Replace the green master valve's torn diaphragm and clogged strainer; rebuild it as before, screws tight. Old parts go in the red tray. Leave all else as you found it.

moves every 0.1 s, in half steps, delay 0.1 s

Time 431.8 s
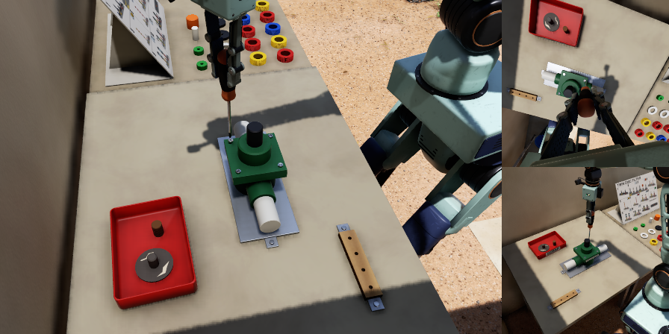C547 R490612410500600500424500565028e572518431

R500500498498388500500
R500500498498388498500
R502500500500388500500
R502498500500388500500
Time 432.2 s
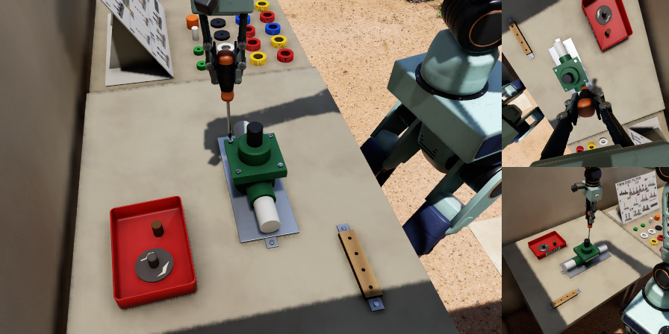C547 R490612410500600499401500487028e571518433

R502498500500388500500
R502500500500390500500
R502500500498396500500
R500498500500434500500
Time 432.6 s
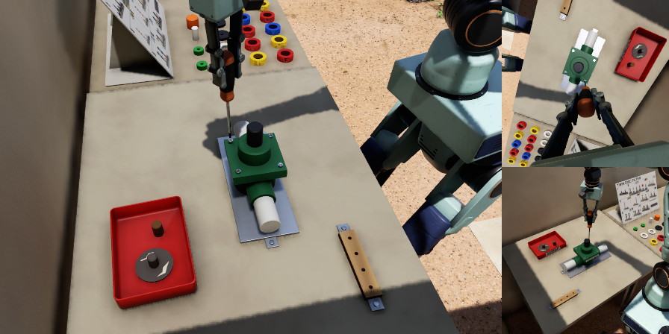C547 R491612410500600500443500418028e570518436

R500500500500476500500
hold
hold
R500508502
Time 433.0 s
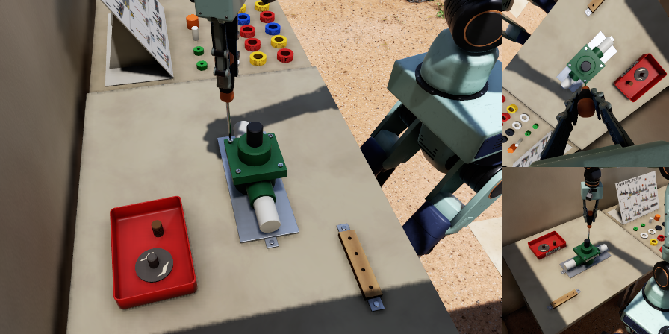C547 R491612410500600500469500405028e570518437

R500516502500508500500
R500514500500546500500
R498506500500588500500
R498506500502608500500
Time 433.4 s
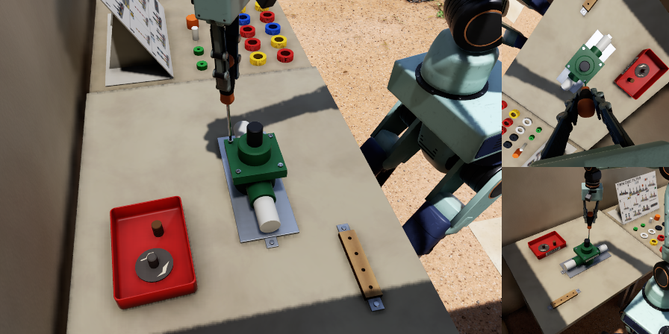C547 R491614410500600500456500410028e570518437

R498504500502612500500
R498504500502612500500
R498504502502612500500
R498506502502614500500
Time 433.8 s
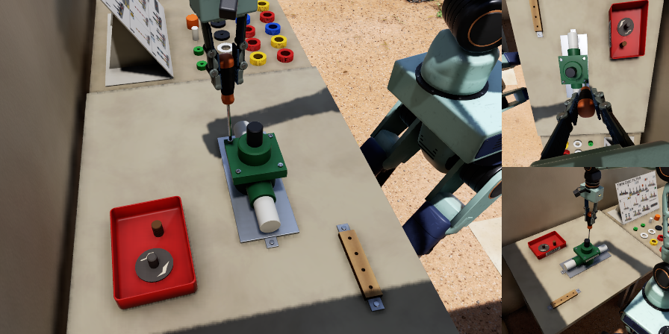C547 R490614410500600500405500470028e570518434

R498506502502612502500
R498506502502612502500
R498506502502612502500
R500506502502614502500
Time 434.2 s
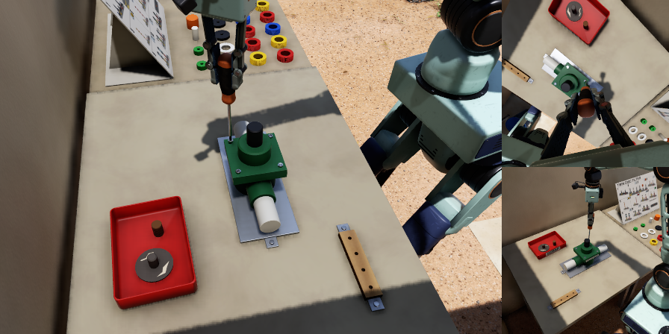C547 R490614410500600499414500551028e571518431

R500506504502614502500
R500506504502612500500
R500506504502614500500
R500506502502614500500
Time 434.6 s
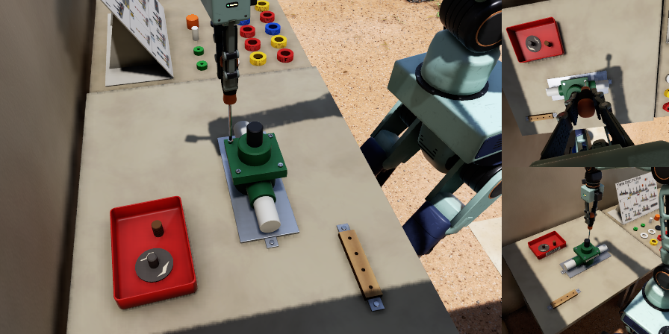C547 R490614411500600499480501598028e572518428

R502506502502612502500
R502506502504614500500
R502506500502614500500
R502506500502612500500
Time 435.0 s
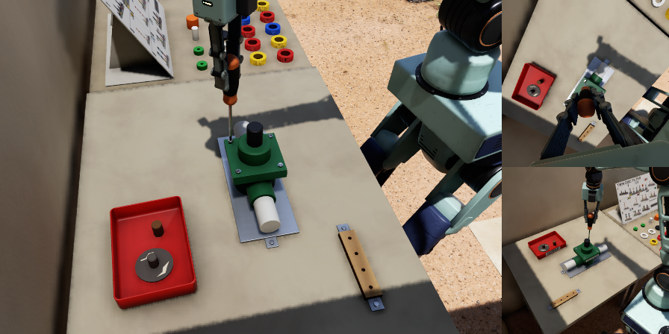C547 R491614411500600499559501581028e573518425

R502506500502612500500
R500506500502614500500e499502490
R500506500502612500500
R500506500502612500500
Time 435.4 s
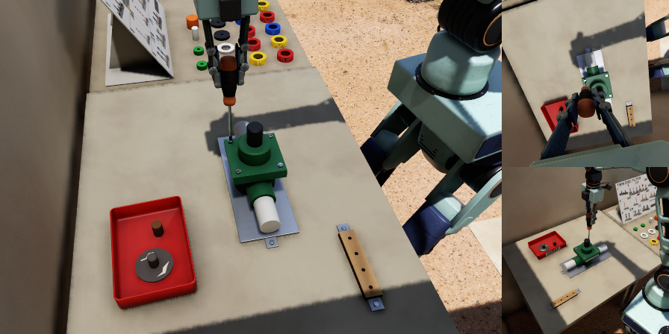C547 R491614411500600500600500510028e573518423

R500506498502604500500
R500506500502566500500
R500506500502524500500
hold
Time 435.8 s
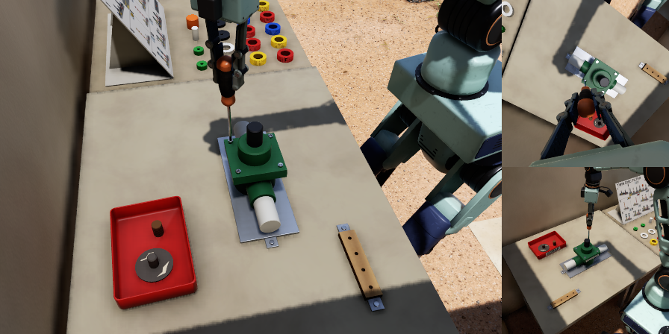C547 R491614410500600500583500444028e574518421

hold
R500496502
R500488502502492500500
R500486502502454500500
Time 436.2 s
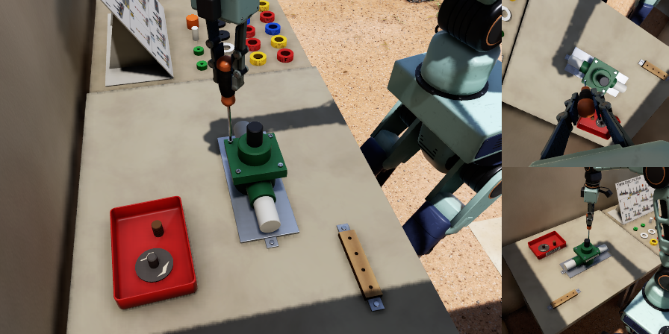C547 R491614410500600500582500442028e574518420

R500492502500412500500
R498500502500392500500
R498500502498390498500
R498500500500388498500
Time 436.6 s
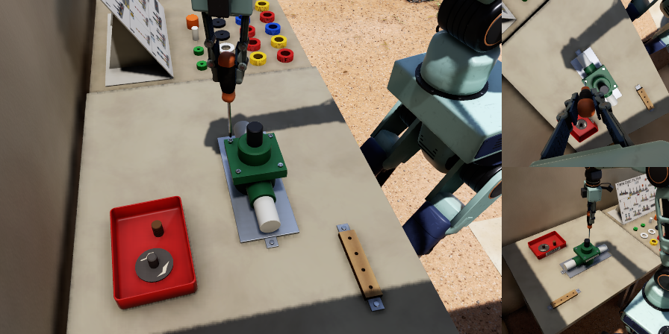C547 R491612411500600501600500493028e574517423

R498500502500388500500
R498500500500388500500
R498500500498390498500
R498500500500390498500
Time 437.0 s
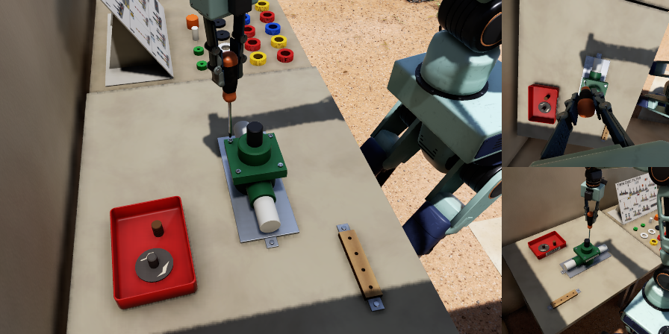C547 R491612411499600501572500570028e573517425

R498500500500388500500
R500498498498388500500
R500500498498388500500
R498500498500390500500
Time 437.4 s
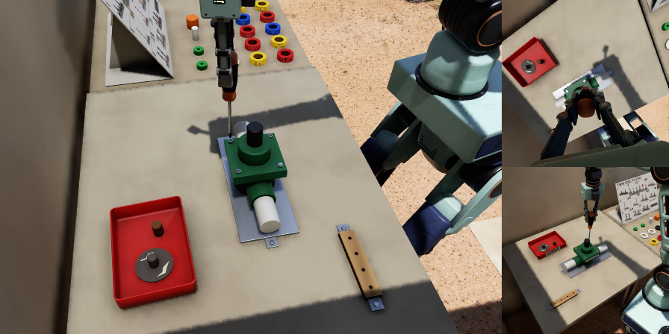C547 R490612411500600500508500600028e573517428

R500500498500390500500
R500500498500388500500
R500500498500388500500
R500500498500388500500
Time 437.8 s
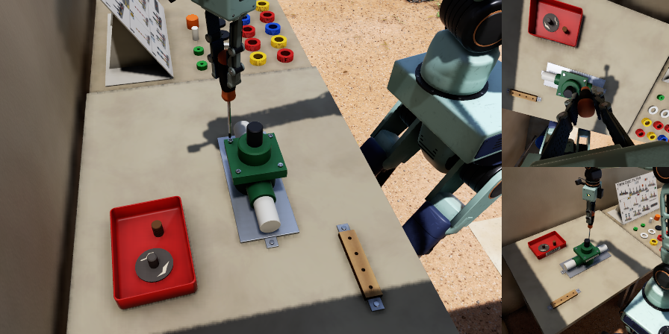C547 R490613411500600500431500573028e572518430

R502500500500388500500
R502498500500390500500
R502498498500390500500
R502500500500388498500
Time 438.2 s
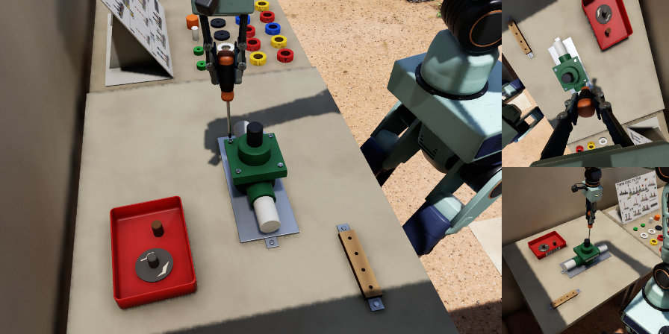C547 R490613410500600500400500498028e571518433

R502500500500388498500
R502500500498388500500
R502498500498396500500
R502498500500434500500
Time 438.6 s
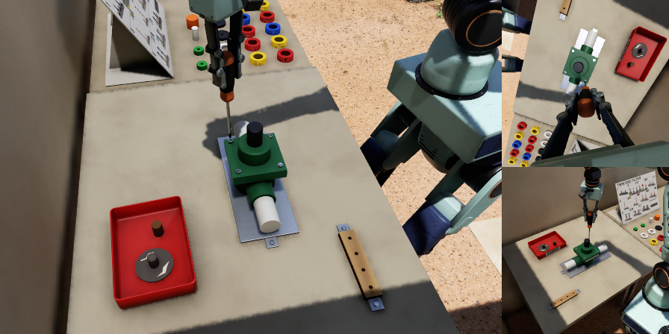C547 R491613410501600500434500425028e570518436

R500500500
R500500500500496500500
hold
hold
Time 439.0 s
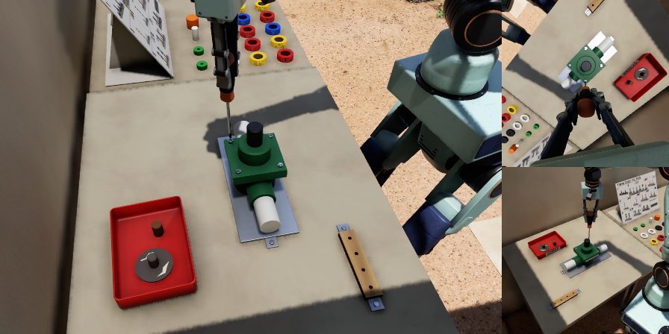C547 R491612410500600500469500405028e570518437

R500510500500500502500
R502518498500506502500
R502514498500546500500
R498510498500588500500
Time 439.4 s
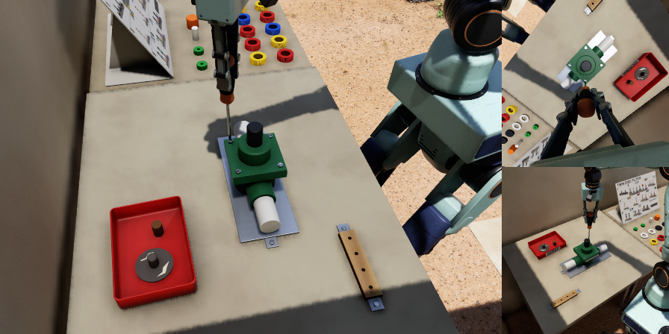C547 R491614410500600500469500405028e570518437

R498510500500608498500
R498510500500612500500
R498510500500612500500
R498510500500612500500
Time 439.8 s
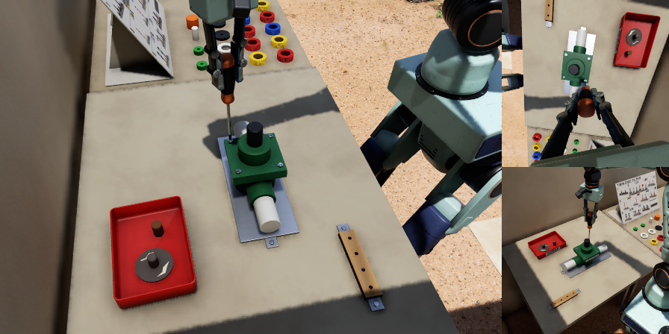C547 R491614410500600500413500451028e571518434

R498510502500612500500
R498506502502612500500
R498506502502612500500
R498506504502614500500
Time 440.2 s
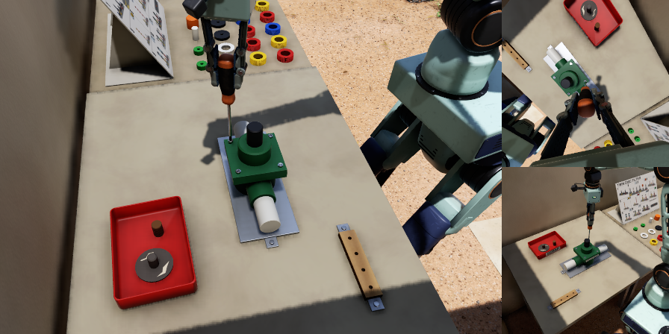C547 R490614410500600500402500521028e571518431

R500506504502612500500
R500506504502614500500
R502506502502614500500
R502506504502612500500
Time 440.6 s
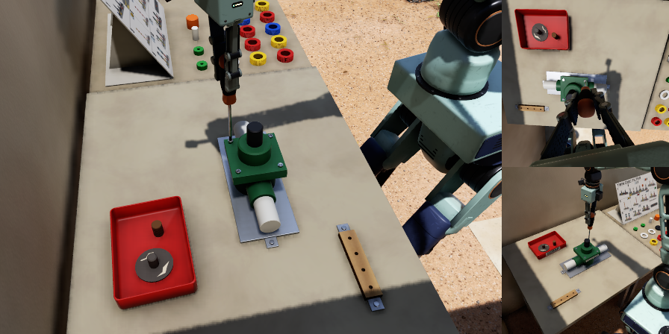C547 R490614411500600500460500592028e571518428

R502506502502614500500
R502506502502614498500
R502506500502614498500
R504506500502614498500
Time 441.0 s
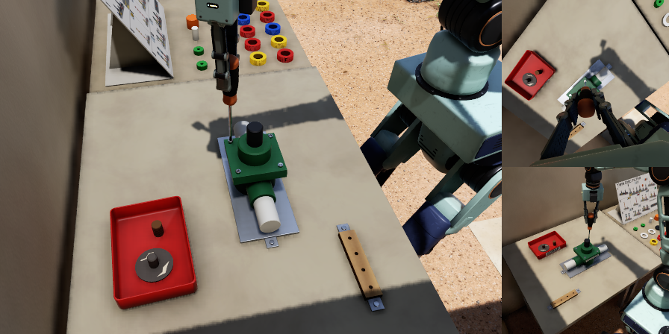C547 R490614411500600499531501595028e572518426

R504506500502614500500
R504506500500612500500
R502506500500612498500
R500506498500614498500
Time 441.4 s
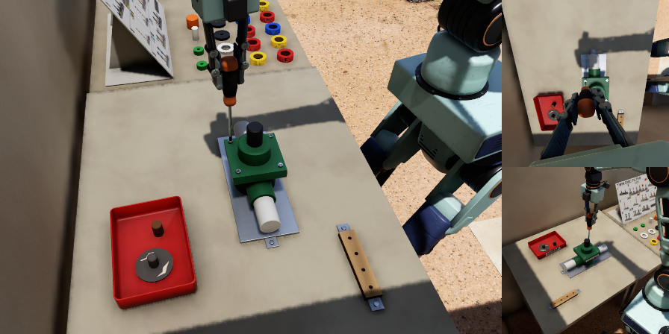C547 R491614411499600500595501531028e574518423

R502506496502614500500
R502506498502606500500e501502492
R500506498500566500500
hold
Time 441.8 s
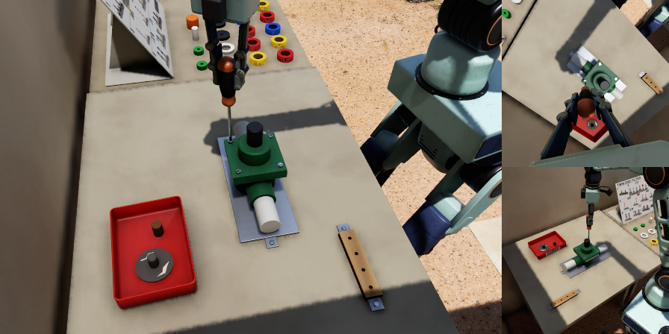C547 R491614410500600500588500452028e574518420

R500506500500504500500
hold
hold
R500496500
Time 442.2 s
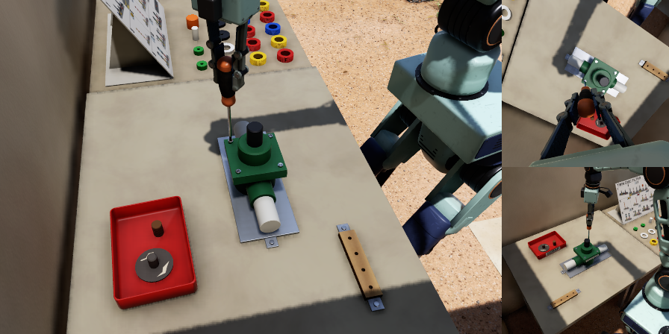C547 R491614410500600500582500443028e574518420

R500488502500494500500
R500488502500454500500
R500494502500412500500
R498500502500394498500
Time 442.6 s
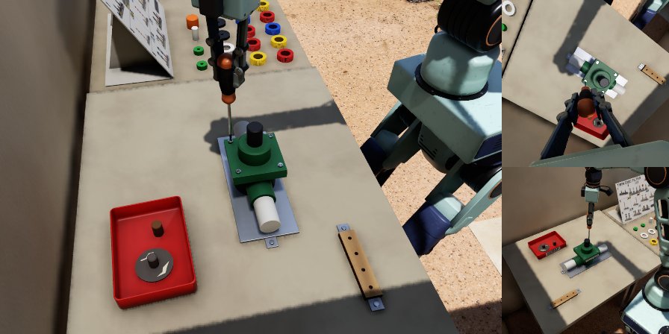C547 R491613411500600500585500448028e575518421

R498500502500388498500
R498500500498388498500
R498498500498388500500
R498500500498390500500
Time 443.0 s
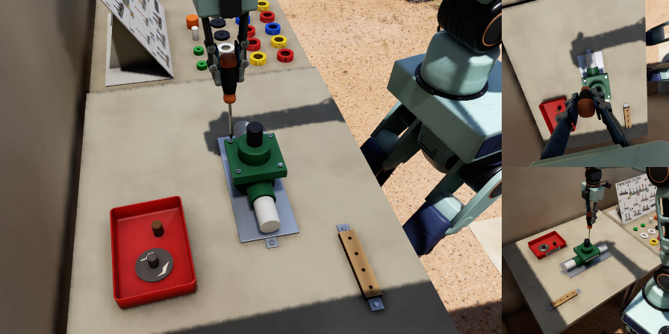C547 R491613411500600500597500525028e573518424

R500500500500388500500
R498500498500388500500
R498500498500388500500
R498500498500388498500
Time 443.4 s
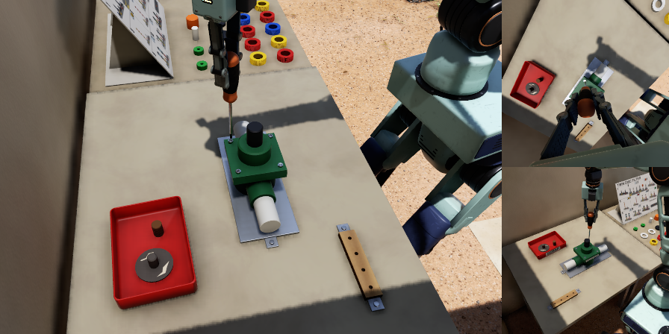C547 R490613411500600500538500593028e573518426

R500500500500388498500
R500500500498390500500
R500498498498388500500
R500498498500388500500
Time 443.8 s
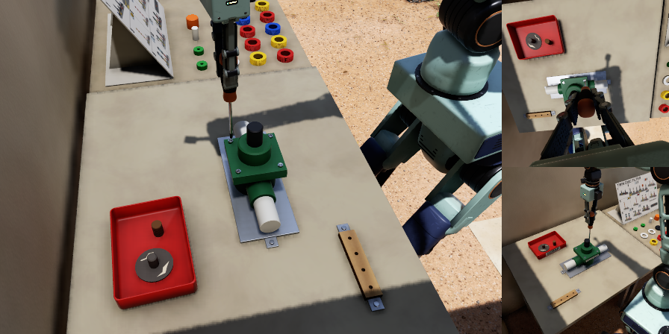C547 R490613411500600500457500590028e572518429

R500500498500388500500
R502500498500390500500
R502500498500388500500
R502500498500388500500
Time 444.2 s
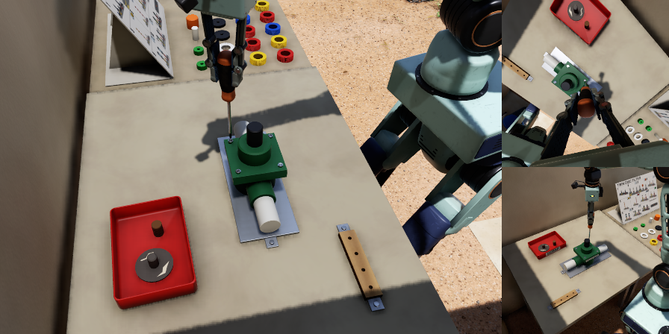C547 R490613410500600500408500539028e571518431

R502500500500390498500
R502500500498390498500
R502500500498388500500
R502498502500388500500
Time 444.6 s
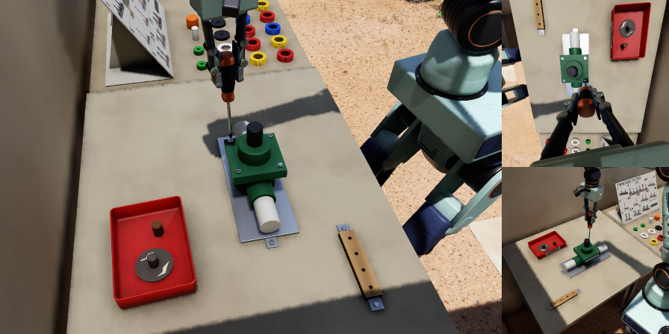C547 R491613410500600501410500457028e571518434

R502498500500396500500
R500500500498436500500
R500500500500476500500
R500498500500496500500
